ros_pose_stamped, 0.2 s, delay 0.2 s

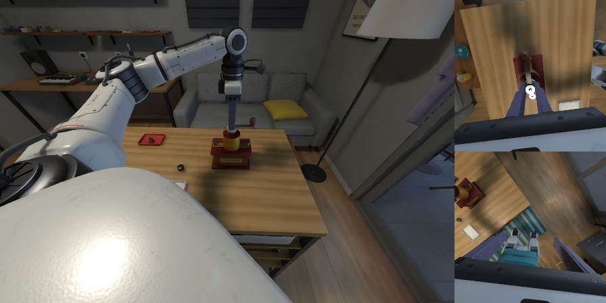R 370 -40 435, 0 0 -100, 0 -100 0, 128. L 481 416 196, 0 0 -100, -68 -73 0, 23. Base. Head 47 42. Camera 127 61 506, 51 54 -67, 73 -68 0
right_pose: {position: {x: 0.3698, y: -0.0399, z: 0.4348}, orientation: {x: 1.000, y: 0.000, z: 0.000, w: 0.000}}
right_gripper: {position: 0.1280}
left_pose: {position: {x: 0.4808, y: 0.4158, z: 0.1961}, orientation: {x: 0.930, y: -0.368, z: 0.001, w: 0.002}}
left_gripper: {position: 0.0229}
base: {forward: 0.0000, left: 0.0000, turn_left: 0.000}
head: {pan: 0.821, tilt: 0.732}

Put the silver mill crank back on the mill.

right_pose: {position: {x: 0.3699, y: -0.0398, z: 0.4349}, orientation: {x: 1.000, y: 0.000, z: 0.000, w: 0.000}}
left_pose: {position: {x: 0.4809, y: 0.4158, z: 0.1961}, orientation: {x: 0.930, y: -0.368, z: 0.001, w: 0.002}}
left_gripper: {position: 0.0379}
base: {forward: 0.0000, left: 0.0001, turn_left: 0.000}
